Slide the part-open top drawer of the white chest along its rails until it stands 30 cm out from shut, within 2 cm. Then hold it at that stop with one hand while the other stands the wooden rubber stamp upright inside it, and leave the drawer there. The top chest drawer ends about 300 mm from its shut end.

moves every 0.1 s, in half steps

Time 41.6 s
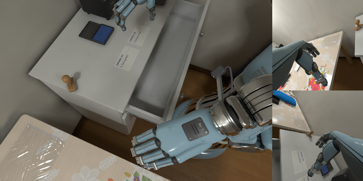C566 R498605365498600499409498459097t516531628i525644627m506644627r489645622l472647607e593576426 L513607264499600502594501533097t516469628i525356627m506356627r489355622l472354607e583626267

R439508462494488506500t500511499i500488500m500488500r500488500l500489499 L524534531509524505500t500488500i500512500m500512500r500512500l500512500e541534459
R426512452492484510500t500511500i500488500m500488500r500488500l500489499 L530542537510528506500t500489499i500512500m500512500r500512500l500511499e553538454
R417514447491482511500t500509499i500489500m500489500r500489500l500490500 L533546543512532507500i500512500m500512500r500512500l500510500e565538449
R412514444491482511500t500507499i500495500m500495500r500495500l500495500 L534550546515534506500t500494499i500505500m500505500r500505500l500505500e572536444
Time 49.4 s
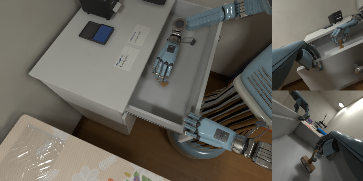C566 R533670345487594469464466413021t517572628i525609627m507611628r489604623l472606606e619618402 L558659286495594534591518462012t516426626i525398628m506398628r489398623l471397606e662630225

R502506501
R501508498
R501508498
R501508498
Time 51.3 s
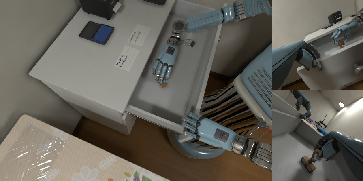C566 R533674345487594469464466413028t517568628i525613628m507614628r489608623l472610606e618619401 L558659286496594534590518461012t516426626i525398628m506398628r489398623l472397606e661630224

Rt501486497i500516499m499515499r500514500l500512500
Rt500494499i500508500m500508500l500510500
Rt500497499i500498500m500498500
Rt499496499i500494500m500494500
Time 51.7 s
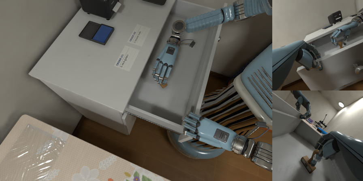C566 R533674345487594469464466413048t517558629i525622628m506623628r489620623l472622606e618619401 L558659286496594534590518461012t516426626i525398628m506398628r489398623l472397606e661630224

Rt500501498m500495500
hold
hold
hold
Rt499497500i500502500m500502500r500502500l500503500
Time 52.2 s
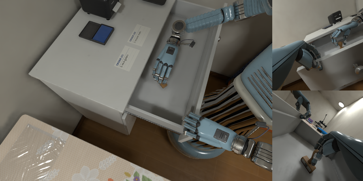C566 R533673345487594469464466413043t517559627i525619627m506619628r489620622l472622606e618619401 L558659286496594534590518461012t516426626i525398628m506398628r489398623l472397606e661630224

R500488500t499492500i500507500m500507499r500507500l500507500
R500474500
R500456500t500495500m500504500
R502440501 Lt501481492i498516495m500509497
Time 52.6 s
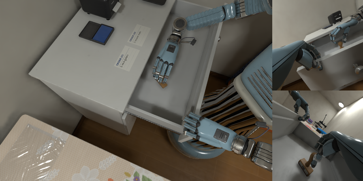C566 R533668345487594469463466413056t516553628i525626627m506626627r489627623l472629606e619617403 L558659286496594534590518461012t516426626i525398628m506398628r489398623l472397606e661630224

R503420506 Lt501491497i499507498m500504499r500502499l500501500
R505404512 Lt500501500i500499500m500499500r500499500l500499500
R508402514e510448535 L503500499t500502499i499497500m500497500r500497500l500497500
R508406514 Lt500503501i500496500m500495500r500495500l500495500
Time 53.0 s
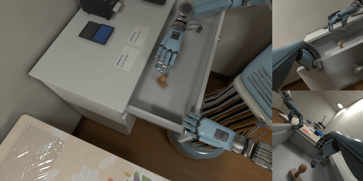C566 R534649347487594469463466413056t516553628i525626627m506626627r489627622l472629606e622608410 L558659286496594534590518461016t516429627i525396628m506397628r489397623l472396606e661630225

R507420513 Lt500508501i500487500m500489500r500492501l501489501
R505438512 Lt500519500i500477499m500478499r500481500l501479501
R502462508 L500488500t500515500i500482499m500483499r500482499l500481500
L500474500t500510500i500492499l500488498
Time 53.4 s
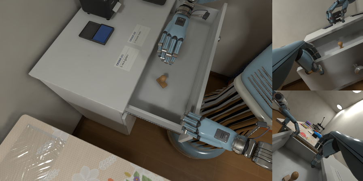C566 R535635350486594469464466413056t516553628i525626627m506626627r489627622l472629606e623601414 L558658286496594534591518462051t516444627i525375627m506377627r489379623l473375608e661630225

R500498500 L498460499t499506501m500498500
L495446497t500504499
L481438485t500498498
L466438470
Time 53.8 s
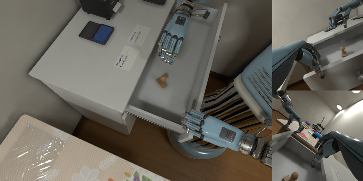C566 R536635350486594468464466413056t516553628i525626627m506626627r489627622l472629606e624601414 L556647285495594533591518462059t516450628i525375627m506375627r489375622l473372606e657630223

L459444463
L459450463t500499500
L463460468
L470470476
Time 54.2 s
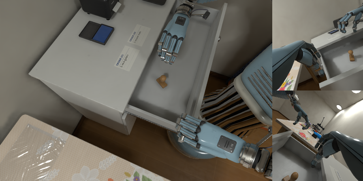C566 R535635350486594468464466413056t516553628i525626627m506626627r489627622l472629606e624601414 L547636277496594534591518461055t516446628i525375627m506375627r489375622l473371606e645628214

L483482486
L494492494
hold
hold
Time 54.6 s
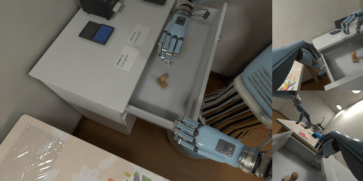C566 R535635350486594468464466413056t516553628i525626627m506626627r489627622l472629606e624601414 L545634275496594534591518462055t516446628i525375627m506375627r489375622l473371606e642627212

hold
hold
hold
hold
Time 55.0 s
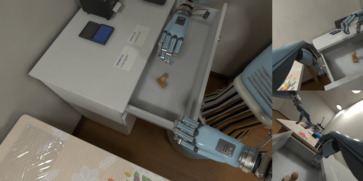C566 R535635350486594468464466413056t516553628i525626627m506626627r489627622l472629606e624601414 L545634275496594534591518462055t516446628i525375627m506375627r489375622l473371606e642627212

hold
hold
hold
hold
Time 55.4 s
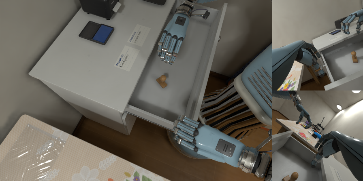C566 R535635350486594468464466413056t516553628i525626627m506626627r489627622l472629606e624601414 L545634275496594534591518462055t516446628i525375627m506375627r489375622l473371606e642627212

done
